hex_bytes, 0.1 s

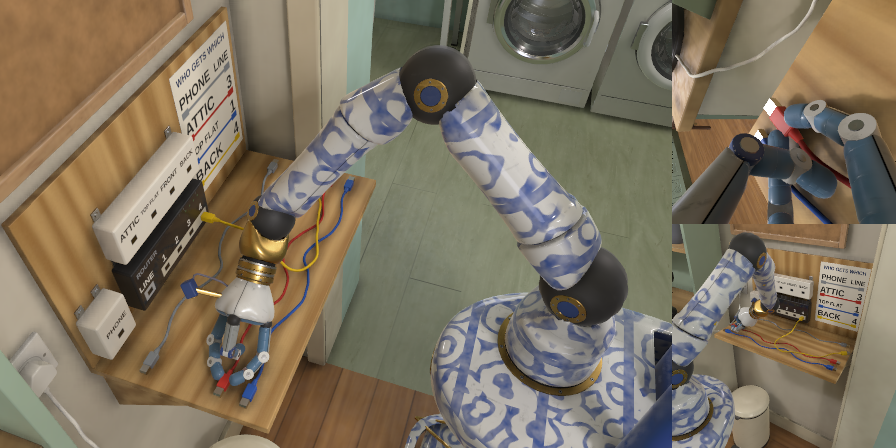R -163 805 437, -27 62 -73, 18 78 60, 20, tips 0 29 102, 12 2 144, -13 2 144. Base. Camera 827, 0 73 68, 100 0 0

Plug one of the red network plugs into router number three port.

800800800800800800F65800800800800800800800800800800800800
